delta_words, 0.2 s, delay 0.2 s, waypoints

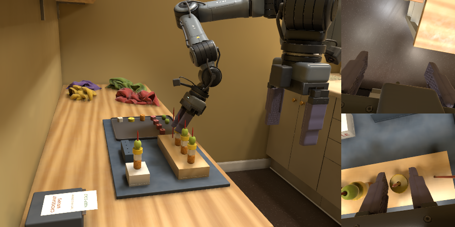R 40 353 979, -49 86 -13, -26 0 96, 35. L 226 178 514, 0 100 0, -27 0 96, 94. Base. Camera 471, 1 30 95, 100 -4 0

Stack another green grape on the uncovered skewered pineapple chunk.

R right 14 up 4 away 4 ccw 1 open 5 L right 0 B500500500
